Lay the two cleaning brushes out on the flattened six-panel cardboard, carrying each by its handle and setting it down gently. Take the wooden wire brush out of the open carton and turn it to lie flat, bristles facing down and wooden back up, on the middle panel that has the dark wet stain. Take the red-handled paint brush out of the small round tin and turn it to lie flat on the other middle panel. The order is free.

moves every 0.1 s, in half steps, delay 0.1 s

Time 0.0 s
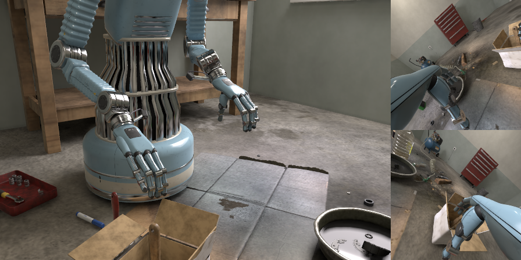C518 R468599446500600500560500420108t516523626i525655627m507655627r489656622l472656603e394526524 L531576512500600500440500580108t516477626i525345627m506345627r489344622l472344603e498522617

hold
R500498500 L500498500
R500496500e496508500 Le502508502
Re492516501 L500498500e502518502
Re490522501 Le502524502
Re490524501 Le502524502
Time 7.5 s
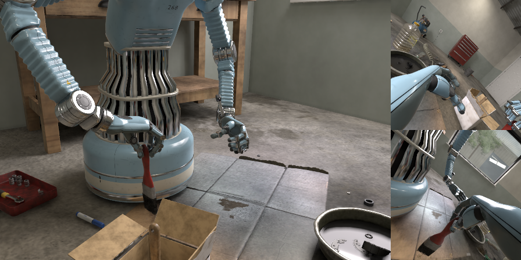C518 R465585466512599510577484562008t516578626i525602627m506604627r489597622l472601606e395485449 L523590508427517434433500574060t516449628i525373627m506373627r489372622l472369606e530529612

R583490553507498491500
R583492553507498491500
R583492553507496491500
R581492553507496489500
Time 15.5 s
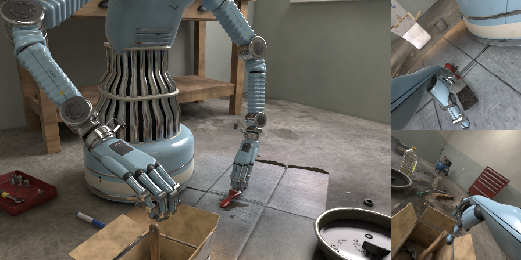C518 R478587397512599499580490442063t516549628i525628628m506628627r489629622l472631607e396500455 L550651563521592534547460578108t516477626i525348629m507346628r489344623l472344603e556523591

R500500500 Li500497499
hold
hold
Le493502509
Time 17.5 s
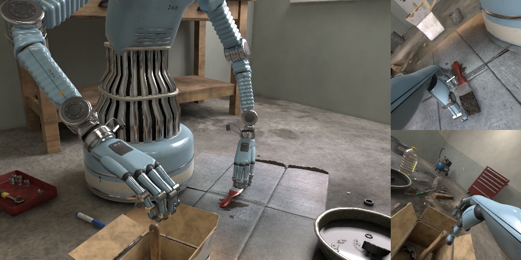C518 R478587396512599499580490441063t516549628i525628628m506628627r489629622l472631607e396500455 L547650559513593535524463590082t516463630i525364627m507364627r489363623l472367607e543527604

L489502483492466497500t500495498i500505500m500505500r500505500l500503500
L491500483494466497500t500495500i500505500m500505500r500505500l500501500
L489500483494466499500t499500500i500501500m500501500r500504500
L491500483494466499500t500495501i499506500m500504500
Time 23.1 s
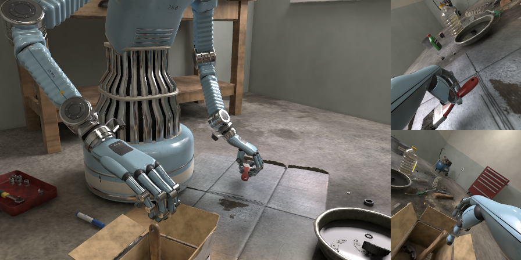C518 R478587396512599499580490441063t516549628i525628628m506628627r489629622l472631607e396500455 L555644561484599503405484526016t516428627i525394627m506397628r489393622l472400606e508534612

L533530584500478502500
L523542562500482500500
L513554537500488500500
L503554516
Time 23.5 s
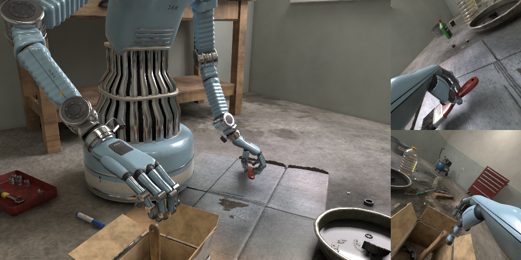C518 R478587396512599499580490441063t516549628i525628628m506628627r489629622l472631607e396500455 L561652577482598500402483512016t516428627i525394627m506397628r489393622l472400606e509534611

L500548504
L498536498
L500522498
L500510500
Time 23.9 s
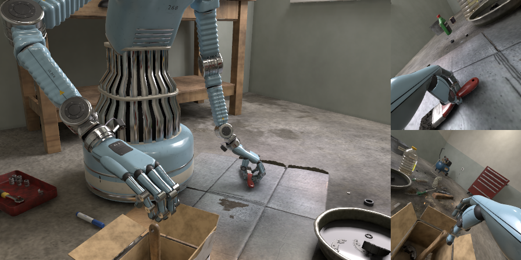C518 R478587396512599499580490441063t516549628i525628628m506628627r489629622l472631607e396500455 L561662578483598500402483511017t516428627i525394628m506397628r489393622l472400606e515539597

hold
hold
L500500500500500500500
R502502500500498500500t500504499i500495499m500495500r500495500l500496500 Lt501488496i499510498m500505498r500501501
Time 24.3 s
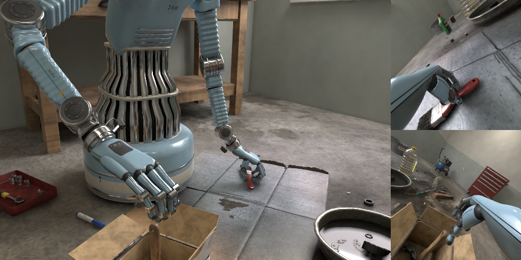C518 R478587396512599499580490441063t516549628i525628628m506628627r489629622l472631607e396500455 L561662578483598500402483511017t516428627i525394628m506397628r489393621l472400606e516540594

R502520500500488500500 Lt500496499i499503500m500502500r500501500
R500540500500480500500t500504500i500495500m500495500r500495500l500496500 L500498500t500501500i500499500m500499500r500499500l500499500
R498548500500480500500t500505499i500495500m500495500r500495500l500496500 Lt500503500i500496500m500497500r500496500l500496500
R500550502500484500500t500505499i500495500m500495500r500495500l500496500 L500496500t500503502i500495500m500495500r500494500l500494500
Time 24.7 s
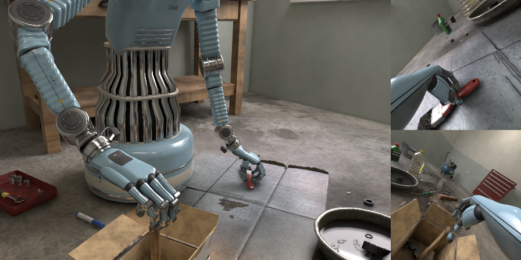C518 R478593396512599500586489450053t516554628i525623627m506623627r489624622l472627607e401501453 L561662578483598501402483511020t516430627i525393628m506396628r489393621l472399606e515540594

R502546502t500505500i500495500m500495500r500495500l500496500 L498482500t500515499i500483499m500488500r500483500l501482501
R502540504500498500500t500505499i500495500m500495500r500495500l500495500 L500462500t501518500i500481499m500478499r500483501l500478500
R500522502t500505499i500495500m500495500r500495500l500495500 L502446500t501513500i500486499m500483500r500486501l501482499
Ri500495500m500495500r500495500l500495500 L506436498t500508500m500489499l500489498
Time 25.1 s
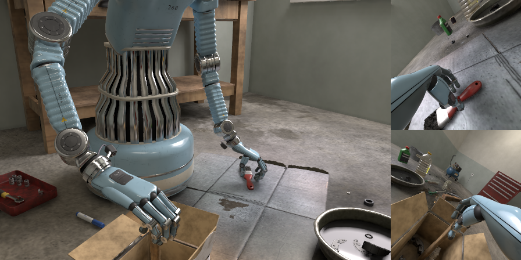C518 R478603397513599501589489455039t516561627i525616627m506617627r489617622l472621606e411508453 L561657578483598500402483511052t516445628i525375628m506379628r489376622l472379607e511538602

Rt500505499i500495500m500495500r500495500l500495500 L507432489t500502499l500493499e485470563
Rt500505502i500495500m500495500r500495500l500495500 L508436481t500499498e500472552
Rt500505500i500495500m500495500r500495500l500495500 L504452482e505480536
Rt500506499i500495500m500495500r500495500l500495500 L503466484
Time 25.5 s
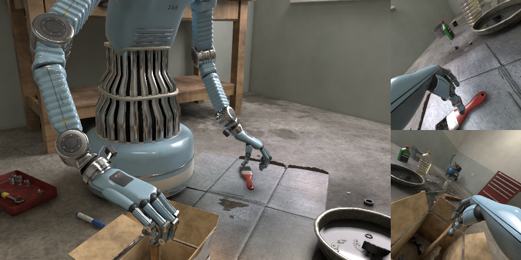C518 R478603397513599501589489455025t517569628i525610627m506610627r489611622l472615606e412508454 L563642575483599500402483511060t516450628i525373627m506373627r489372623l472370606e507532616

Ri500495500m500495500r500495500l500495500 L503480490
Ri500495500m500495500r500495500l500495500 L504492496
Rt500499501i499500500m500500499r500494500l501494500
Rt500503500i499497500m500499500
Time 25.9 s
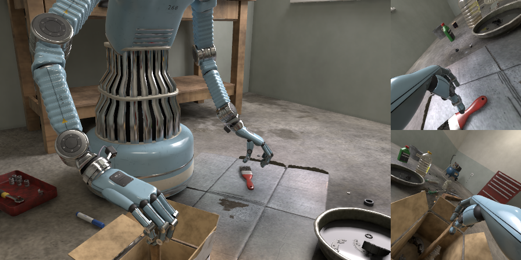C518 R478603397513599501589489455018t517572626i525605627m506606627r489605622l472609606e412508454 L563639573483599500402483511059t516448628i525373627m506373627r489372623l472369606e508530619

Rt500510498i499494498m500498499
Rt501514496i499491498m500495499l500499500
R500494500t501512496 L500496498
R500470500t501512496i499490498m500494499r500499500l500498500 L497486484492502503500
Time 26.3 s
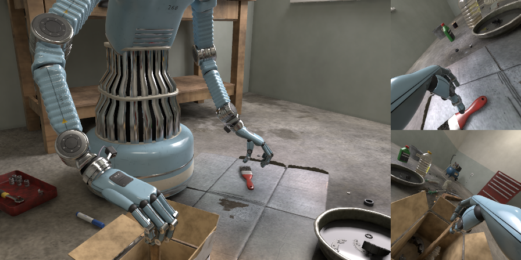C518 R478603397513599501589489455015t516574627i525605627m506607627r489602622l473605606e412509454 L564639573483599500402483511059t516448628i525373627m506373627r489372623l472369606e508530619

R498442498 L496476470484504505500
R498414496 L495466458481508508500
R500398498t502512494m500493498 L494460448477510510500
R500390498 L494456446475510510500
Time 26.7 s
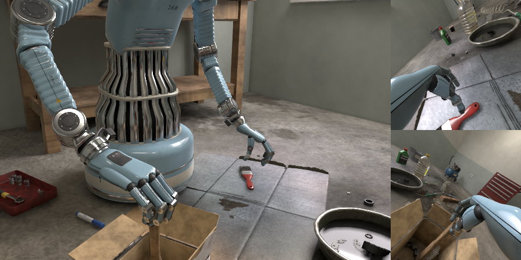C518 R478589396512599501589489455014t515574627i526604627m506606627r489601622l473603606e403499451 L562633565478597489404480518059t516448628i525373627m506373627r489372623l472369606e510528622

R500390498 L491456445473508510500
R498390498 L491456445473508510500
R498392498 L491458445473510510500
R498392496 L491458445473510510500
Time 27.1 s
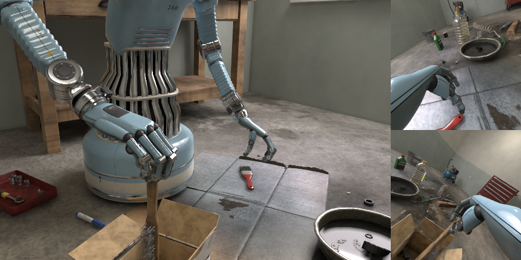C518 R478564396512599501589489455014t516575626i526604627m507606627r489601622l473603606e394479448 L560623552469591472407477528059t516448628i525373627m506373627r489372623l472369606e514524626

R500392498 L489458445473510510500
R507396513500502500500 L489456445475510508500
R515408531502504500500 L488458447475510508500
R529442560502506498500 L485458445473510510500
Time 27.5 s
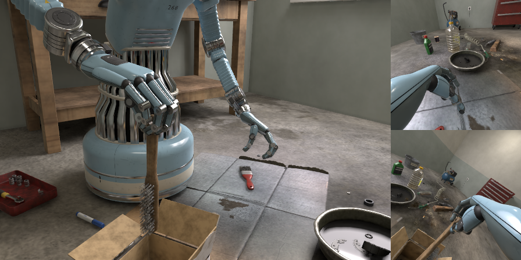C518 R479541398512599500588489454014t516575626i526604627m507606627r489601622l473603606e391459448 L557613539460581458411477540059t516448628i525373627m506373627r489372623l472369606e519521628

R541480585502510498500 L485458445473508510500
R546502596504512500500 L485458445475508510500
R548504596504510498500 L483458445473510510500
R548506596502510498500 L479458446473510510500
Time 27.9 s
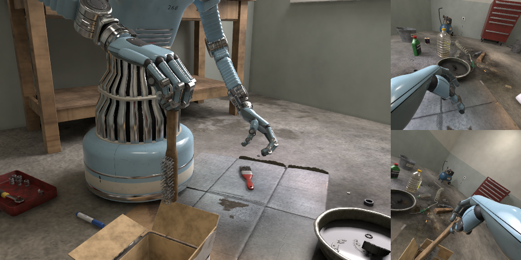C518 R488537416513599501584489446014t516575626i526604627m507606627r489601622l473603606e387457451 L553603526451568446416480550059t516448628i525373627m506373627r489372623l472369606e522521627

R548510596502510498500 L478458448475510510500
R548512596504510498500e533558481 L478458448475510508500
R546518595504512498500t503511495i498491498e545574480 L475460446473508510500
R546528591502510498500e553596488 L473460446473508510500
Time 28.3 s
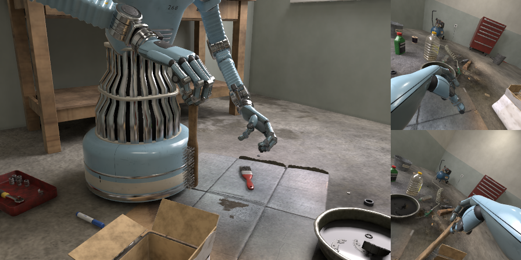C518 R499539438515599501578489439014t516575626i526604627m507606627r489601622l473603606e391468448 L547593514442552438422485560059t516448628i525373627m506373627r489372623l472369606e525523624

R544542589502510500500e562610495 L472460448475510510500
R541550587502510500500e569614508 L471458446475510510500
R541554583502510500500e570614522 L471460446473510510500e491524469
R541556579502510500500e569610534 L472460448473508510500
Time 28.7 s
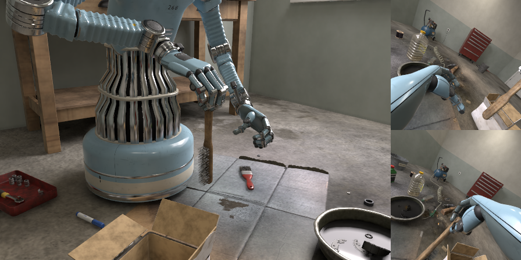C518 R509549457516599501573489432014t517574625i525604627m506606627r489601622l473603606e405491447 L541583501434534434427492568059t516448628i525373627m506373627r489372623l472369606e525527619

R539554577502508498500e566598543 L476464452477508508500
R529542564502506498500e549572540 L481468459480506506500
R520530545502506500500e537550533 L484478471486504505500
R512516525e522526518 L491488485492504503500
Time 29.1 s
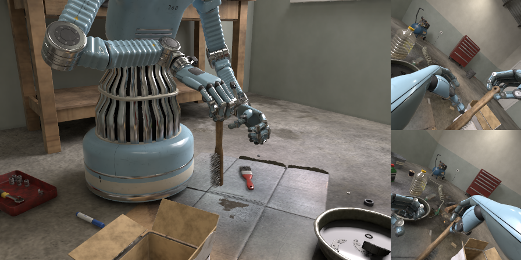C518 R516560472517598501568489427014t517574625i525604627m506606627r489601622l473603606e418513455 L535575491428519433432499573059t516448628i525373627m506373627r489372623l472369606e523532611

R505508510 L496496494
hold
hold
hold
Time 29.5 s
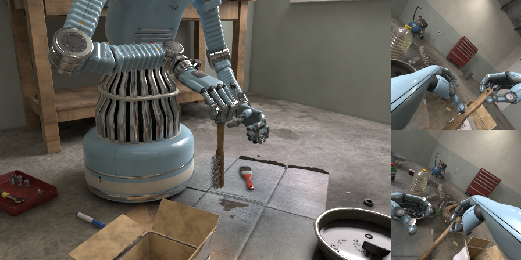C518 R517562474517599502567489427014t517574625i525604627m506606627r489601622l473603606e421516458 L534574490427517434433500574059t516448628i525373627m506373627r489372623l472369606e523533610

L483502483502500506500t500495500i500505500m500505500r500505500l500505500
L463508465507502509500
L452510456507502509500t500495500i500505500m500505500r500505500l500505500
L448510456507500507500t500496499i500505500m500505500r500505500l500506500
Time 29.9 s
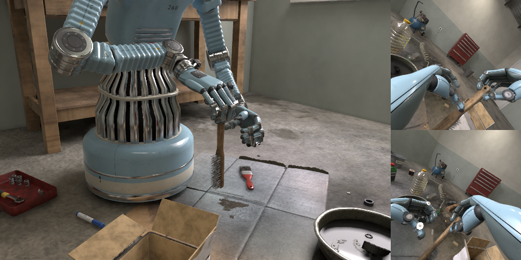C518 R517561474517599502567490427014t517574625i525604627m506606627r489601622l473603606e421516458 L529575485426516435433495574051t516444628i525377627m506377627r489377623l472374606e523534607

L455508462t500496499i500505500m500505500r500505500l500506500
L465506471t500496499i500505500m500505500r500505500l500506500
L481502484t500495499i500505500m500505500r500505500l500506500
L494500495t500495499i500505500m500505500r500505500l500506500
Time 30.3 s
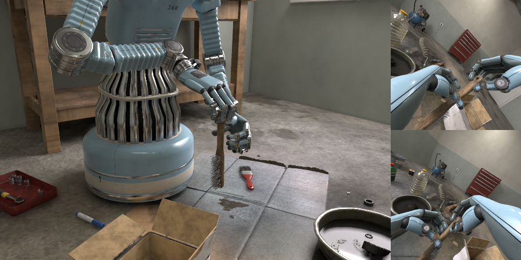C518 R517561474517599502567490427014t517574625i525604627m506606627r489601622l473603606e421516458 L520577477426515435433492574039t517438627i525383627m506383627r489382623l472381606e519537601

Lt500495499i500505500m500505500r500505500l501506500
Lt499495501i500505500m500505500r500505500l501506500
Lt499495500i500505500m500505500r500505500l500505500
Lt500495500i500505500m500505500r500505500l500505500
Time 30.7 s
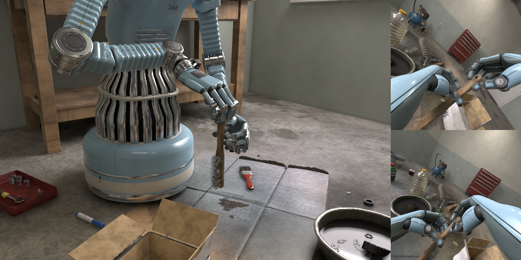C518 R517561474517598502567490427014t517574625i525604627m506606627r489601622l473603606e421516458 L519577477426515435433492574026t516431627i525389627m506389627r489388623l473389606e518537601

Lt500496500i500505500m500505500r500505500l500505500
Lt500501501i500505500m500505500r500505500l500505500
Li500505500m501505500r500505500l500505500
Lt500499500i499501500m501500500r500505500l500502500
